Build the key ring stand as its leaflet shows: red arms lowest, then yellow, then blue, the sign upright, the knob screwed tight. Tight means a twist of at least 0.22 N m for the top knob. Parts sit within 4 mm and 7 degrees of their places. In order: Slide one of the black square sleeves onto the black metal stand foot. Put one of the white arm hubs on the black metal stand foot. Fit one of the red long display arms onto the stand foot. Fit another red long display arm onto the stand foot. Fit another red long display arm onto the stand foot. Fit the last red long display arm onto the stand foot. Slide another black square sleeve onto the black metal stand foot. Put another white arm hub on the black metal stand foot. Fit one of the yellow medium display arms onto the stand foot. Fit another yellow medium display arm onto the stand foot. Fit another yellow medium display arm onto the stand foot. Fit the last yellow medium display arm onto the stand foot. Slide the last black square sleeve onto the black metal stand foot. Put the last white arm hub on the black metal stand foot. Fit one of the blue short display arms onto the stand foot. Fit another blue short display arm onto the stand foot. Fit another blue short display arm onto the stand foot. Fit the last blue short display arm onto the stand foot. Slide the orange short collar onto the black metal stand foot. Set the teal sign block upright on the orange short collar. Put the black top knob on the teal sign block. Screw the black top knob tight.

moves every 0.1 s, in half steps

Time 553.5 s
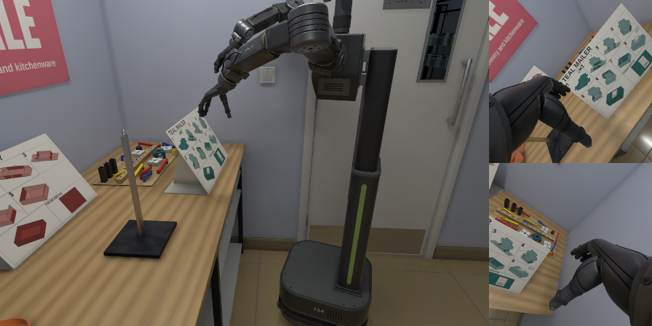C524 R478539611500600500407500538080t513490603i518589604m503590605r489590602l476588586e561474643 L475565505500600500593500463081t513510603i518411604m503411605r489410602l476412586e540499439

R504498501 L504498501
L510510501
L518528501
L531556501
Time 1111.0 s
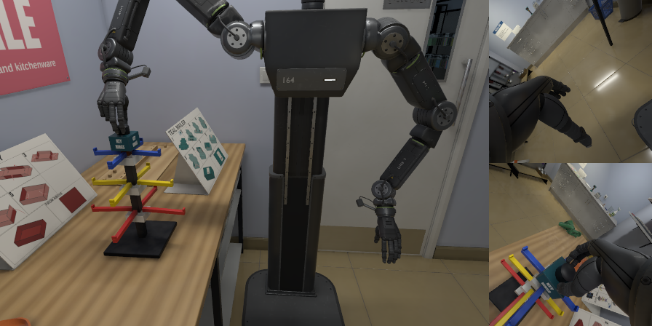C524 R419556438499600499520500402040t512513604i520566605m505566605r491534555l482532549e441453492 L614670447500600500508500600081t513510603i518411604m503410605r489410602l476412586e653562481

R502500502502372500500l500500501
R500500504502372498500
R500500506502372498500
R500500506502376500500
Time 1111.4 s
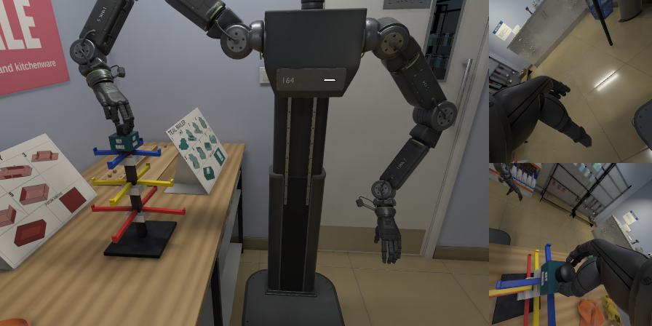C524 R419556438500600499579500439040t512513604i520566605m505566605r491534555l482532550e436458482 L614670447500600500508500600081t513510603i518411604m503410605r489410602l476412586e653562481

R500500504500388500500
R500500502500408500500
R500498502500438500500e492516470
hold
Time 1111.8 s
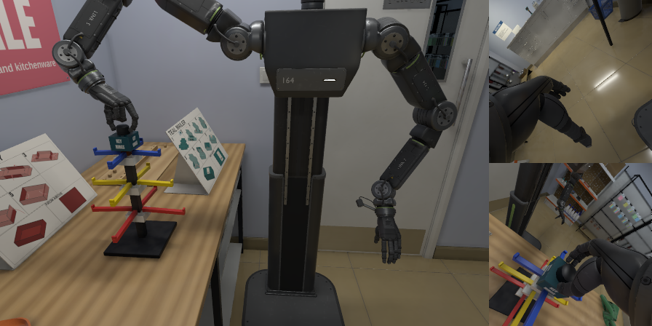C524 R419556439500600499599500489040t512513604i520566605m505566605r491534555l482532550e433463476 L614670447500600500508500600081t513510603i518411604m503410605r489410602l476412586e653562481

hold
hold
hold
hold
R500498500t500505500i500495500m500495500
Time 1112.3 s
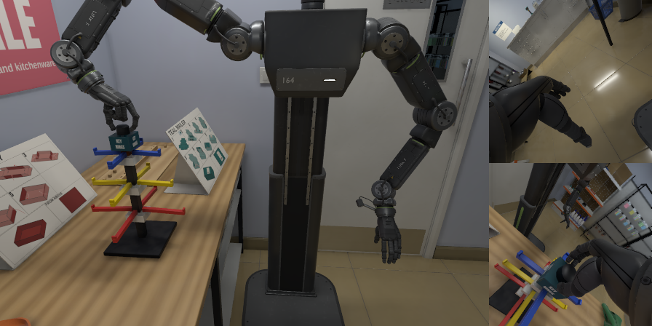C524 R418556439500600500600500495040t512513604i520566605m505566605r491534555l482532550e433463475 L614670447500600500508500600081t513510603i518411604m503410605r489410602l476412586e653562481

hold
Ri500495500m500495500
Rt500504500i500495500m500495500
Ri500495500m500494500
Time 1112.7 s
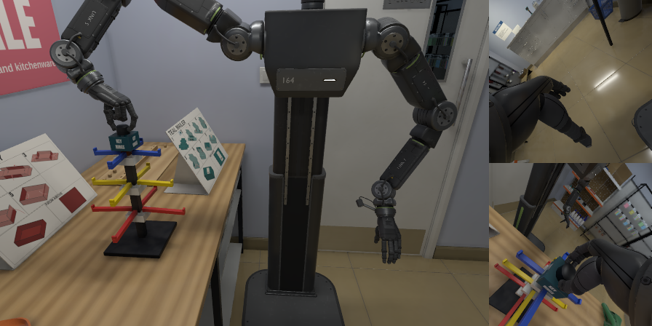C524 R418556439500600500600500495029t512518604i520560605m505561606r491534555l482532550e433463475 L614670447500600500508500600081t513510603i518411604m503410605r489410602l476412586e653562481

R500500502500506500500t500504500i500495500m500500499
R500500500500540500500t501507499i500496499m500496498l501501499
R500500500500580500500t502522493i499490497m500489495r500500498l501501498
R502498500500610500500t504533486i498484494m499482493
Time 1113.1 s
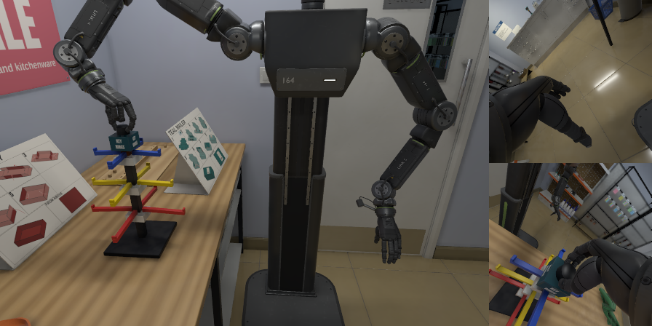C524 R418556438500600500595500470025t513521604i521558605m505559605r491534554l482533549e433462477 L614670447500600500508500600081t513510603i518411604m503410605r489410602l476412586e653562481

R502498500500624500500t503527490i498486496m499485495r500500498l501500498
R502498500500630500500t503530488i497484495m500484494r500500498l500500498
R502498500500632500500t503533485i497483494m500483493r500500498
R500498500500632500500t503535483i497482493m500482492r500500498l500500498
